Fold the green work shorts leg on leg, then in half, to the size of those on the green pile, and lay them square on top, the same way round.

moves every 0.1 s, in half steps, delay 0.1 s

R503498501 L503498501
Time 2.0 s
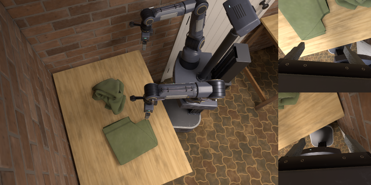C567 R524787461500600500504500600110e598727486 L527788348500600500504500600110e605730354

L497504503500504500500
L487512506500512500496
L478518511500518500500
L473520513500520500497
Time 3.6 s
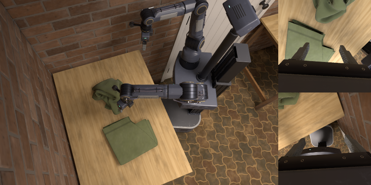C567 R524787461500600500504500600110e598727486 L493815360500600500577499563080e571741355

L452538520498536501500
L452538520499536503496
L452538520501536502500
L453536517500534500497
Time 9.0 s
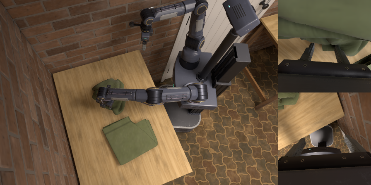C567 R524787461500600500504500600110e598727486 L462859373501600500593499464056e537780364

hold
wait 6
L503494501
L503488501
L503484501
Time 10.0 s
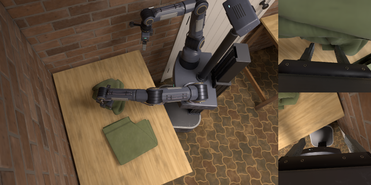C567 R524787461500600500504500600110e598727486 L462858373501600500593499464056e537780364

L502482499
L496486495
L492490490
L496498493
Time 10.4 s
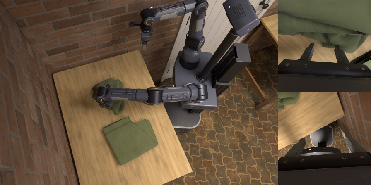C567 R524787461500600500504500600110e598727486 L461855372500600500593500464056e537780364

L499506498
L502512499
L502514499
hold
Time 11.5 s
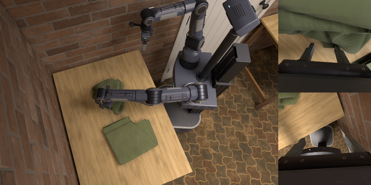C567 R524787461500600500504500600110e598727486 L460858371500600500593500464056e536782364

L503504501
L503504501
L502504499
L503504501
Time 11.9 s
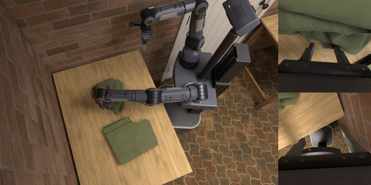C567 R524787461500600500504500600110e598727486 L460860372500600500593500464056e536782364

L503504501
L503504501
L503506501
L501506502
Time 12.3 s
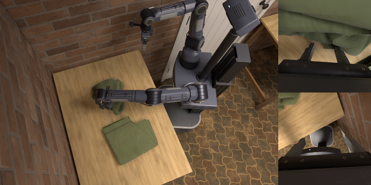C567 R524787461500600500504500600110e598727486 L460861372500600500593500464056e536783364

L503504501
L503506501
L503498501
hold
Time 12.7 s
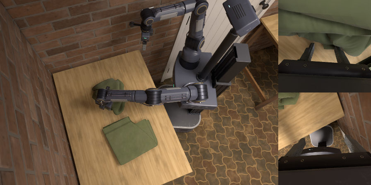C567 R524787461500600500504500600110e598727486 L460861372501600500593499464056e536783364

hold
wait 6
L502502499
hold
L503502501
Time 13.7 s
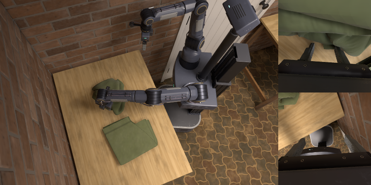C567 R524787461500600500504500600110e598727486 L460861371501600500593499464056e536783364

L503504501501500502493
hold
hold
L501504502500500500500
L501504502500500500495
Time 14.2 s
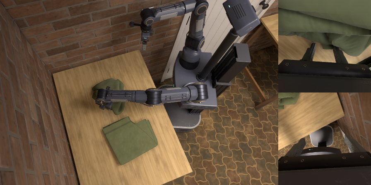C567 R524787461500600500504500600110e598727486 L460861371500600500593500464049e536783364

hold
L501504502501500502494
hold
L500504500501500502494
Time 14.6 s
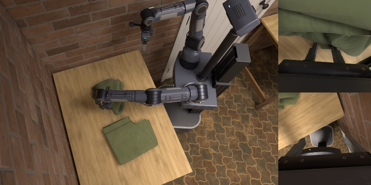C567 R524787461500600500504500600110e598727486 L460861372501600500593499464039e536783364

hold
L501504502501500502492
L503504501501500502494
L503506501500500500495
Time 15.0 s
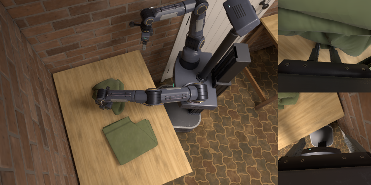C567 R524787461500600500504500600110e598727486 L460861372500600500593500464026e536783364

L501504502
hold
L501504502501500502500
L502504499501500502494
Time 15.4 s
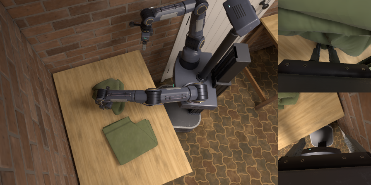C567 R524787461500600500504500600110e598727486 L460861372501600500593499464021e536784364

hold
L501506502501500502494
L501504502
L503504501500500500496
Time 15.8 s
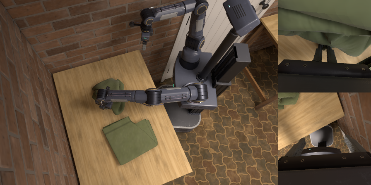C567 R524787461500600500504500600110e598727486 L460861372500600500593500464011e536783364

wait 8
L502506499
hold
hold
hold
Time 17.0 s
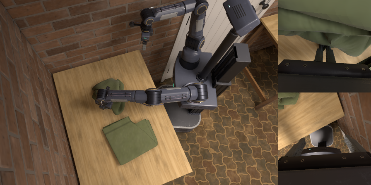C567 R524787461500600500504500600110e598727486 L460861372500600500593500464007e536783364

L503504501
hold
hold
hold
L502506499
hold
hold
L503504501
hold
hold
L502506499
hold
L503504501
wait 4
L502506499
hold
hold
L503504501
hold
hold
hold
L502506499
hold
hold
L503504501
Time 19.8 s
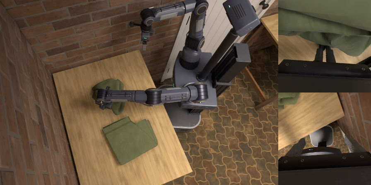C567 R524787461500600500504500600110e598727486 L460861372500600500593500464007e536783364

hold
hold
hold
L502506499
hold
hold
L503504501
hold
hold
hold
L502506499
hold
L503504501
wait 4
L502506499
hold
hold
hold
L503492501
L503486501
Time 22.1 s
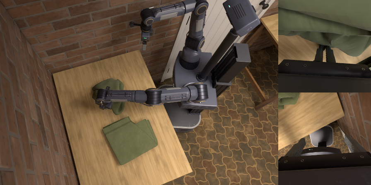C567 R524787461500600500504500600110e598727486 L460861372501600500593499464006e536783364

L503478501
L504468501501500502495
L504460501
L506458500
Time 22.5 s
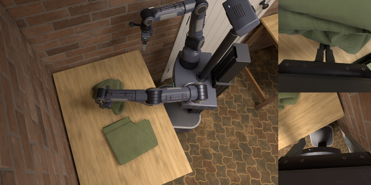C567 R524787461500600500504500600110e598727486 L461855372500600500593500464005e537779364

L507458502
L508456504
L510456505
L510456505
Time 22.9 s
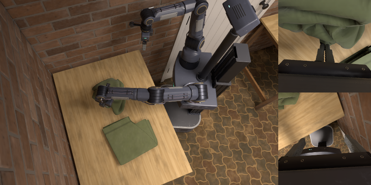C567 R524787461500600500504500600110e598727486 L462846372500600500593500464003e539774364

L510458505
L510460505
L512464505
L512466505
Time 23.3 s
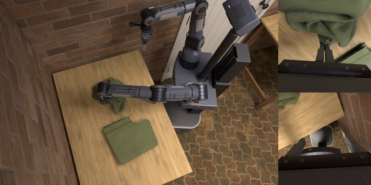C567 R524787461500600500504500600110e598727486 L464838373500600500593500464003e541770364

L510470505
L508478506
L506486504
hold
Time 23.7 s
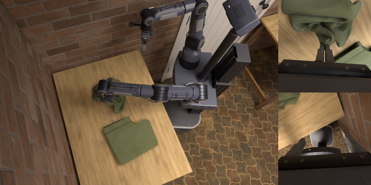C567 R524787461500600500504500600110e598727486 L465833374500600500593500464003e543767364

hold
hold
hold
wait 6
L505484503501500502500
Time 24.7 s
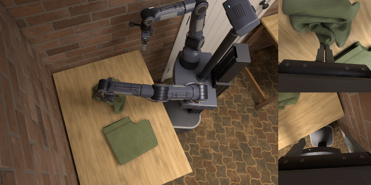C567 R524787461500600500504500600110e598727486 L465833374500600500593500464003e543767364

L508470506502500506500
L509460510504500507500
L510456511505500509500
L510452511505500509500
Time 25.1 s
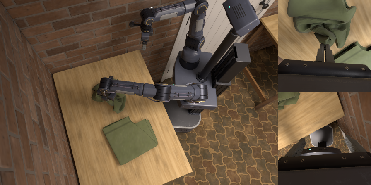C567 R524787461500600500504500600110e598727486 L466824376494600503593507464003e547762363

L511450513506500511500
L511446513506500511500
L513440513506500513500
L513438515508500512500
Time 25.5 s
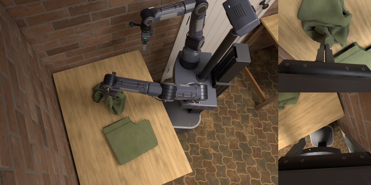C567 R524787461500600500504500600110e598727486 L468814378487599506592515464003e553754361

L514436517508500512500
L514432517506500513500
L514430517507500515500
L514428517509500514500
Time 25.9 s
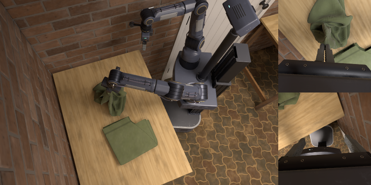C567 R524787461500600500504500600110e598727486 L470800382477597512590526465003e561747359

L514426518509500514500
L514424518509500516500
L514424518509500516500
L514422518509500516500
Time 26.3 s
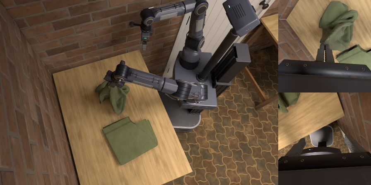C567 R524787461500600500504500600110e598727486 L473784386466592518587538467003e569742358

L514422518510500518500
L514420518512502517500
L515418520514502518500
L514420518514500518500
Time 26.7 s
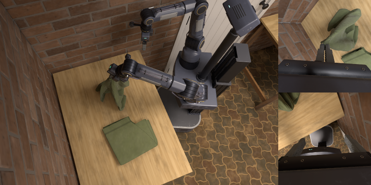C567 R524787461500600500504500600110e598727486 L476765390453584527580553471003e576738357

L516420518513500519500
L514420518513500519500
L515422520514502517500
L514424518514502517500
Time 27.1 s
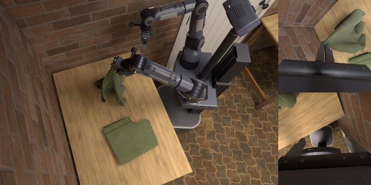C567 R524787461500600500504500600110e598727486 L478751394444576533573564476003e582735357

L514426517512500517500
L514428517512500517500
L514428517512500517500
L513434515511500515500
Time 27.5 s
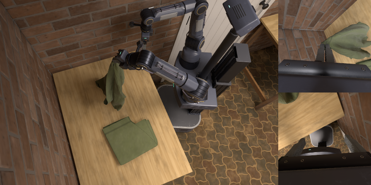C567 R524787461500600500504500600110e598727486 L481736397435565539564574481003e586733357

L513436515511500515500
L513440515511502513500
L513444513509502514500
L511448513508500512500
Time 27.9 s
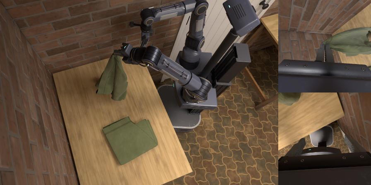C567 R524787461500600500504500600110e598727486 L483723400429555544556582487003e588732357

L510452511508500510500
L508458510508500510500
L507464508507500508500
L508476504504500505500
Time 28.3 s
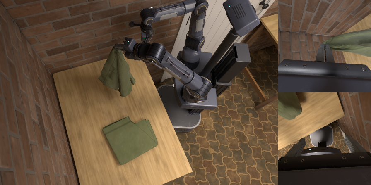C567 R524787461500600500504500600110e598727486 L484714402426548547550586491003e588732358

L505490503
L503498501
hold
hold
